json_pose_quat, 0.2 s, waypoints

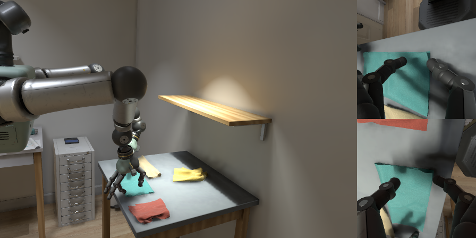R 484 -92 41, 21 8 -97, -97 -11 -22, 53, tips 0 -36 145, 23 102 129, 0 34 147, -23 102 129. L 484 139 40, -52 -47 -71, 1 83 -56, 32, tips 0 26 145, 23 -102 129, 0 -23 146, -23 -97 134. Base. Camera 227 -1034 560, 42 88 -22, 91 -41 7
{"right": {"position": [0.484, -0.092, 0.041], "rotation": [0.100, -0.742, 0.661, -0.052], "gripper": 0.053, "thumb": [0.000, -0.036, 0.145], "index": [0.023, 0.102, 0.129], "middle": [0.000, 0.034, 0.147], "ring": [-0.023, 0.102, 0.129]}, "left": {"position": [0.484, 0.139, 0.040], "rotation": [0.256, -0.081, -0.922, 0.279], "gripper": 0.032, "thumb": [0.000, 0.026, 0.145], "index": [0.023, -0.102, 0.129], "middle": [0.000, -0.023, 0.146], "ring": [-0.023, -0.097, 0.134]}, "base": [0.000, 0.000, 0.000]}

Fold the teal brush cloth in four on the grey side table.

{"right": {"position": [0.484, -0.092, 0.042], "rotation": [0.097, -0.740, 0.664, -0.049], "gripper": 0.052, "thumb": [0.000, -0.035, 0.145], "index": [0.023, 0.103, 0.129]}, "left": {"rotation": [0.258, -0.077, -0.922, 0.279], "gripper": 0.030, "middle": [0.000, -0.023, 0.147], "ring": [-0.023, -0.102, 0.130]}, "base": [0.000, -0.001, 0.000]}
